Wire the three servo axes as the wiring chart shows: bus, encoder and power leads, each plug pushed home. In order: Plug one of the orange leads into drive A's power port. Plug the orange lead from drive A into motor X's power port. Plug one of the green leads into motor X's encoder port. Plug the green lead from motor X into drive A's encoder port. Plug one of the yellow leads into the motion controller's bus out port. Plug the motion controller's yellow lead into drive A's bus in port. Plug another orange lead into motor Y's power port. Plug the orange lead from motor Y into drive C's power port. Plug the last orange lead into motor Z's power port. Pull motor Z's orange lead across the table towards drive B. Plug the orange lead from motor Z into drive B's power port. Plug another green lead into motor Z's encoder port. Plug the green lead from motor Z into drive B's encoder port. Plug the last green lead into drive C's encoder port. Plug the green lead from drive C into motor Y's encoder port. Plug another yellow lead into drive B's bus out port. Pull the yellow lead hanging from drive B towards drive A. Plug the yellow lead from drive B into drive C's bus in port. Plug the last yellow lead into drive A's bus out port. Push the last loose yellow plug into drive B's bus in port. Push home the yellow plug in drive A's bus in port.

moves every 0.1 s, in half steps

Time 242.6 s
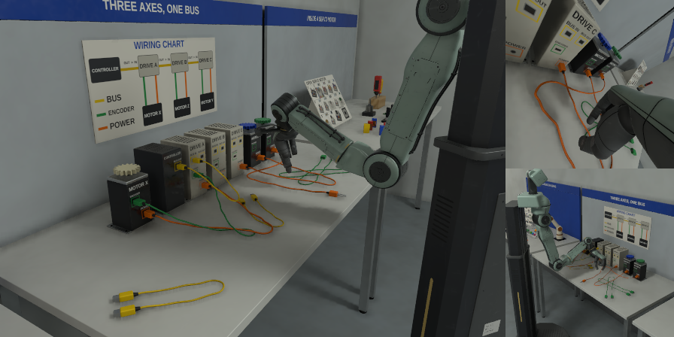C519 R532610586522597502493500600015t520532648i520580650m508552590r487549580e591585509

B500500464
B500500477
B499500490
R498498499 B494500492
B484500484
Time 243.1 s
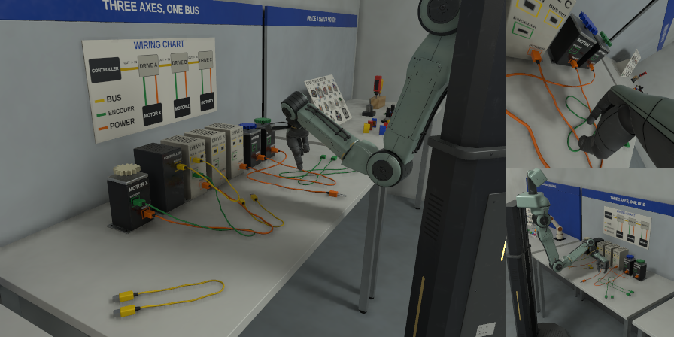C519 R542610592522597499501500600015t520532648i520580650m508552590r487549580e594585510

B474501472
B465501462
R503498497 B457502454
B451502447
R501500498 B448503443
